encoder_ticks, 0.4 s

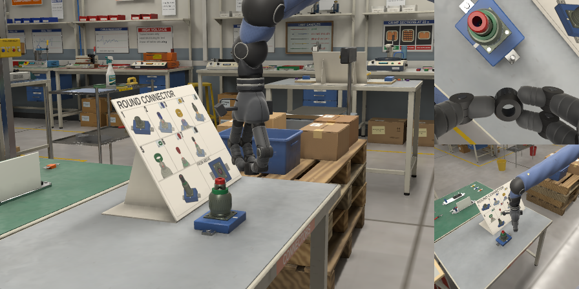R joints 122 24 -119 114 -64 21 -146, 678 -58 954, -2 0 -100, 80 -60 -1, 23, tips 0 -24 158, 15 21 160, -15 22 160. Torso joints 596. Camera 80 1022 1246, 53 -83 -19, -84 -54 -2
3440,2319,690,3346,1316,2292,390,23,0,-24,158,15,21,160,-15,22,160,596

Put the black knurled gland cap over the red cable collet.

3443,2233,717,3270,1316,2336,292,8,0,-16,155,15,14,157,-15,14,157,596
